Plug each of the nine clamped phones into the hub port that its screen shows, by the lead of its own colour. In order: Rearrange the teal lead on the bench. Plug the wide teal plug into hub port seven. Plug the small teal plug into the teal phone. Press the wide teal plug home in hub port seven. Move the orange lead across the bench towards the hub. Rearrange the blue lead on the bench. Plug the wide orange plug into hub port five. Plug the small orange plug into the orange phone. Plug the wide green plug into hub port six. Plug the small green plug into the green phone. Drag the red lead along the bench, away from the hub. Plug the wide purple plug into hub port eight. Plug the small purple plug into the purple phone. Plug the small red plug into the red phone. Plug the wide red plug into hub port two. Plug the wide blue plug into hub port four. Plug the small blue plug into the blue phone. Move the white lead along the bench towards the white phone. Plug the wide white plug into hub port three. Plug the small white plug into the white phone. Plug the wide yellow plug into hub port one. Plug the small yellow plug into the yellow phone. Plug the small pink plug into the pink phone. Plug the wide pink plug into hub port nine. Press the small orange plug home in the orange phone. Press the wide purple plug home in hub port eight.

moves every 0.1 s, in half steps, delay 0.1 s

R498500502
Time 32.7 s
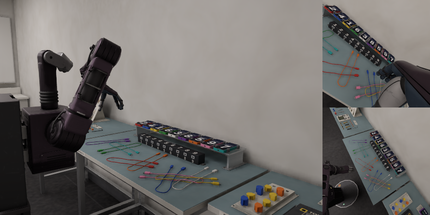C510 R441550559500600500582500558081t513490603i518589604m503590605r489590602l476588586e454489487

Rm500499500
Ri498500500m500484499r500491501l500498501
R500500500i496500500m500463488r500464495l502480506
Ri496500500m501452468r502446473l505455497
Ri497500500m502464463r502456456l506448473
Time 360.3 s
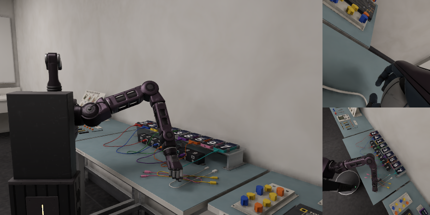C510 R520628535500600500535500406008t515525590i515555592m505537562r491534555l482533550e485533592

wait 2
R498500502
R500500504
hold
R498498502
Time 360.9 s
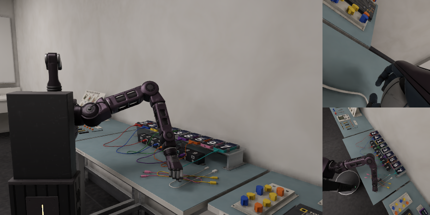C510 R520628536500600500535500406008t515525590i515555592m505537562r491534555l482533550e485533592

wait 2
R502512502500484500500
R504526502500470500500
R504534500500472500500
R502534500500480500500
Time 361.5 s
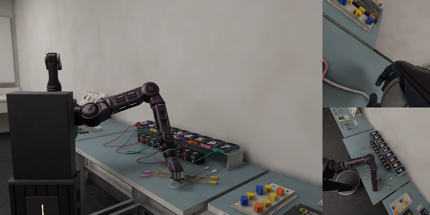C510 R521632536500600500547500412008t515525590i515555592m505537562r491534555l482533550e487538592

R500528502
R498520502
R498510500
hold
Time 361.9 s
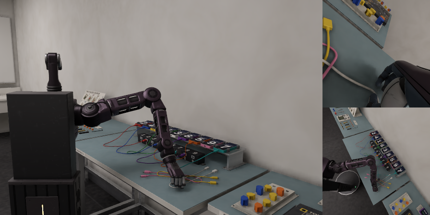C510 R521638536500600500553500415008t515525590i515555592m505537562r491534555l482533550e488542592

hold
hold
Rt500504500i500495500
hold
Ri501495500
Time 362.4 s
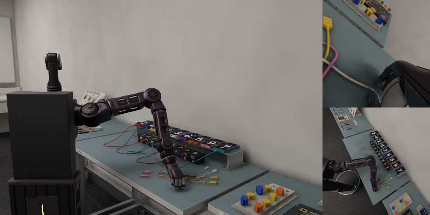C510 R521638536500600500553500415004t515527590i515552592m505537562r491534555l482533550e488542592

Rt500502500i501495500
Ri501495500
Rt500496500i500495500
Ri500495499
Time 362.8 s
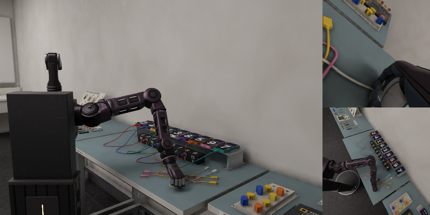C510 R521638536500600500553500415000t515529590i516546592m505537562r491534555l482533550e488542592

Rt500503499i500497498
Rt500504500i501496499
Ri501496499
Rt500504500
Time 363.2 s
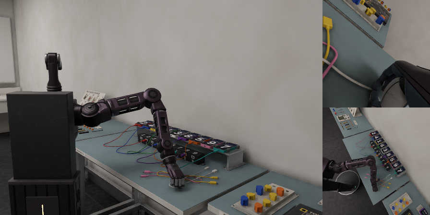C510 R521638536500600500553500415000t515530590i517542591m505537562r491534555l482533550e488542592

Rt500504500i500497499
R498502502t500505500
R498504502t500505500
R498506500t501504498i501497498
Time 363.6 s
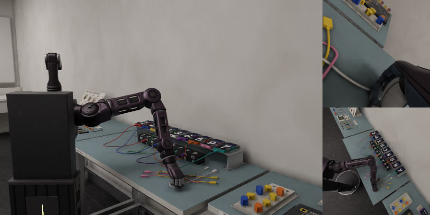C510 R521638536500600500553500415000t515531591i516541591m505537562r491534555l482533550e488542592

Rt501509494i502491494m500500498r500500498l500500498
R498496500t502515491i503487490m500500497l501500498
R500476502t502516491i503486490r500500498
R501450506m500500497r500500498l501501498
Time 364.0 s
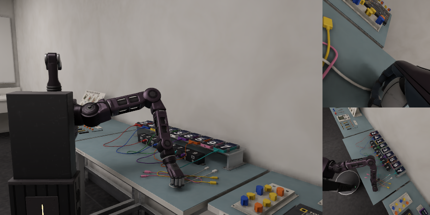C510 R522636536500600500553500415000t515533590i517540591m505537560r491534553l482533548e487540592

R503428512t502514491i503487489r500500498
R506418519t502515491m500500497r500500498l500500498
R511416526r500500498l500500498
R516416532t502512493i502491493m500500497r500500498
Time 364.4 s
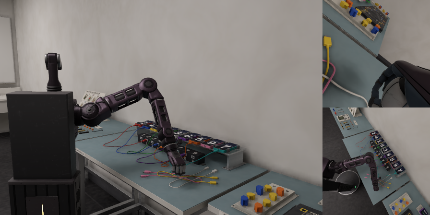C510 R523620540500600500553500415000t515533590i517540591m505537557r491534551l482533546e481525592

R517418538r500500498l500500498
R519420541r500501498l500501498
R517422538t502511493i502492493m500500498r500501498
R516426532t501506496i501496496m500500498r500501498l500501498
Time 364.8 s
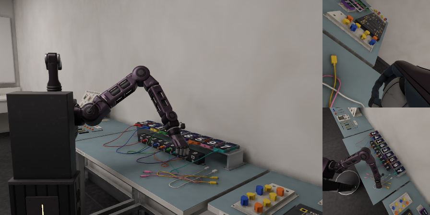C510 R528603548500600500553500415000t515534590i517540591m505537554r492535549l482534544e472511591

R513432528t500501499i500501499m500500498r500501498e468464496
R509436521t500500499i500501500m500501500r500501499l500501500e472470497
R506442517m500501502r500500501l500500501
R504448513m500500503r500500502l500500502
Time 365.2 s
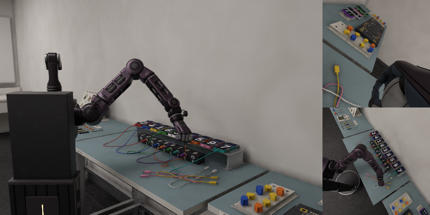C510 R530589553500600500553500415000t514533590i516542591m505537553r492536547l482535543e466504590

R503454510r500499503l501499502
R503458508m500499502l501499502
R501460506
R500464504m500500501l500500501
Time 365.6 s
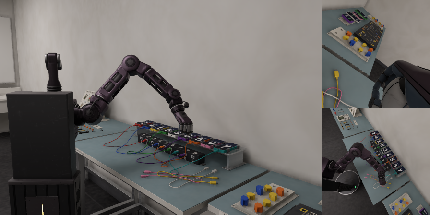C510 R531580555500600500553500415000t514533589i516542591m505537556r492535550l482534545e462500588

R500464504e488492503
R500462504e487494504
R500462504m500500501e487494504
R498464502e489496507
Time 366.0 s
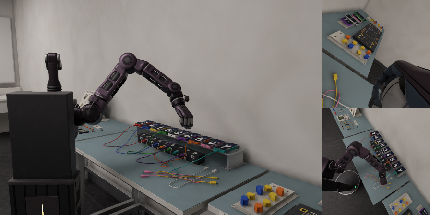C510 R531572555500600500553500415000t514533589i516542591m505537557r492535550l482534546e458498589

R498464502t501502500e491496505
R500462502e492494503
R500462502i500498499e491496507
R500464504e493498507
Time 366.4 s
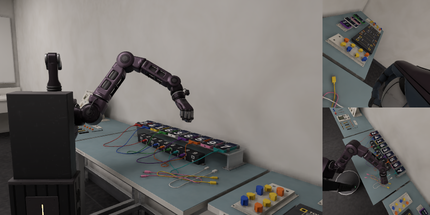C510 R532564556500600500553500415000t514533590i516542591m505537557r492535550l482534546e456497590

R500464504e492496501
R498462504e492496499
R498462502e493500505
R498462502e497502506
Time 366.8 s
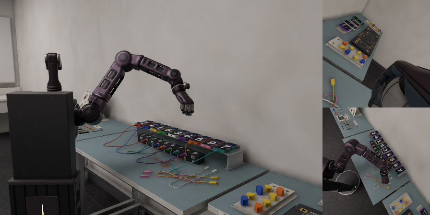C510 R532556556500600500553500415000t514533590i516542591m505537557r492535550l482534546e454496591

R500462504e496498500
R500462504e497496496
R500464502e498498498
R498466502e500500504
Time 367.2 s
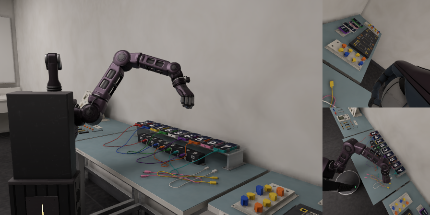C510 R532548557500600500553500415000t514533590i516542591m505537557r492535550l482534546e453495591

R498468502e501502506
R498476502e501504504
hold
hold
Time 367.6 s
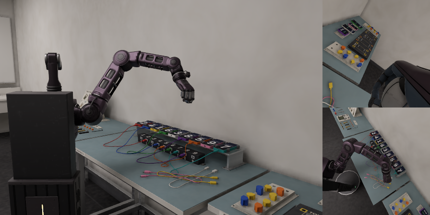C510 R532543557500600500553500415000t514533590i516542591m505537557r492535550l482534546e452495591

hold
hold
R491538491500504500500
R484578480500508500500t500499500i500502500m500500501r500500501l500500501
R481608473500512500500t500495500i499508501m500499503r500499503l501499502
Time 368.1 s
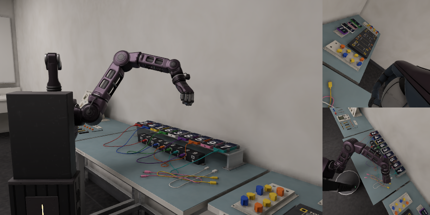C510 R531552555500600500550500414000t514533590i516543591m506537557r492535551l482534546e453497593

R480620469500516500500t500491501i499512501m500500504r500499504l500499503
R476626467500516500500m500500504r500499504
R476626467500516500500t500495500i499506500m500500502r500500502
R476626465500516498500t500499500i499501500m500500501r500500501l500500501
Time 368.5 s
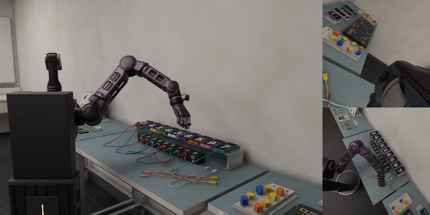C510 R527578548500600500540500408008t514524591i515554592m506536562r492533555l482533549e462504596

R476626465500516498500
R476628467500516500500
R476626467500516500500
R478620469500514500500
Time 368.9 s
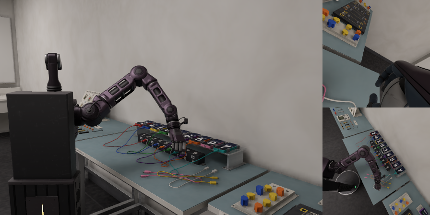C510 R522606541500600500529500404008t514525591i515554592m506536562r492533555l482533549e475518596

R479612471500512500500
R484594480500508500500
R491570491500504500500
R494538497500502498500
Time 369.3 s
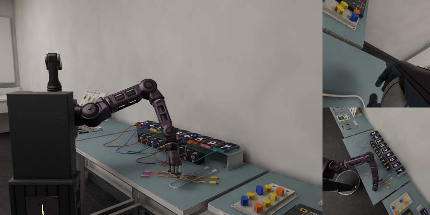C510 R519627536500600500522500403008t514525591i515554592m506536562r492533555l482533549e484533594

hold
hold
hold
R500514500
